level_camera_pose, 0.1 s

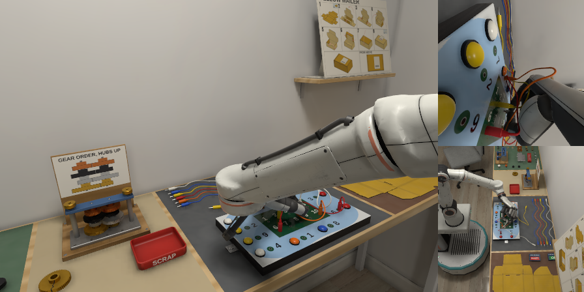R 210 377 624, 81 56 19, -15 -12 98, 0, tips 23 53 155, 26 77 158, 9 64 90, -14 60 81, -31 59 73. Base. Camera 419, -1 31 95, 100 3 0
R552594406581556519485488598000t500500500i500500500m500500500r500500500l500500500 B500500500

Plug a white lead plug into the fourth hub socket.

R552595406581556519485488598000t504516492i503484490m500500499l500501499
